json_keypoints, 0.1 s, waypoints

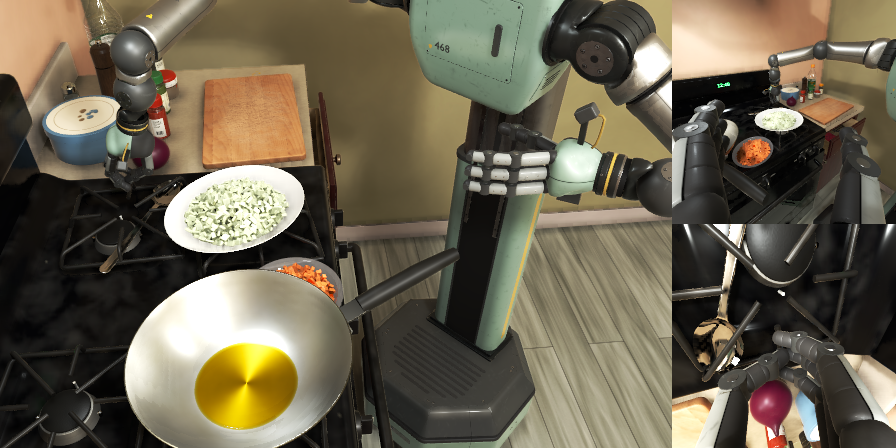R 655 -463 68, 14 -30 -94, 75 -59 30, 0, tips 0 -3 141, 23 -3 142, 0 9 146, -23 -2 142. L 403 226 334, 24 -97 -7, -97 -24 -10, 126, tips 0 76 145, 23 -74 147, 0 -74 147, -23 -74 147. Camera 1086 569 840, -54 -52 -66, -69 72 -1
{"right": {"points": [637.9, -426.9, 181.0, 647.4, -457.0, 64.8, 662.4, -468.8, 70.7], "thumb": [0.0, -2.6, 141.2], "index": [23.0, -2.6, 142.2], "middle": [0.0, 8.9, 146.5], "ring": [-23.0, -2.3, 142.0]}, "left": {"points": [373.6, 342.5, 342.1, 332.4, 209.1, 326.1, 473.5, 243.7, 341.2], "thumb": [0.0, 75.7, 144.9], "index": [23.0, -74.1, 146.5], "middle": [0.0, -74.1, 146.5], "ring": [-23.0, -74.1, 146.5]}}

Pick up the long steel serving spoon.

{"right": {"points": [636.3, -428.2, 181.3, 647.4, -457.3, 65.0, 662.3, -469.2, 71.1], "thumb": [0.0, 6.7, 136.4], "index": [23.0, -2.0, 143.2], "middle": [0.0, -2.7, 141.8], "ring": [-23.0, -1.8, 143.0]}, "left": {"points": [373.1, 341.8, 342.4, 331.9, 208.4, 326.2, 473.0, 243.0, 341.6]}}
